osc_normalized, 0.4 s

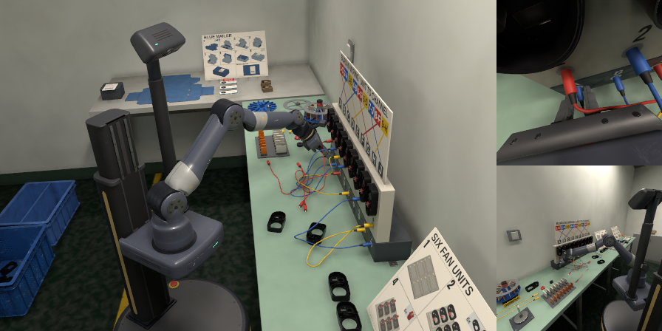R 359 656 50, 53 39 -76, 59 -81 0, 21. Base. Camera 1049 -874 956, -51 70 -49, 83 56 -6

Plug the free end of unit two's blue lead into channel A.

[-0.029, -0.023, 0.049, 0.000, 0.000, 0.000, 0.59, 0.000, 0.000, 0.000]
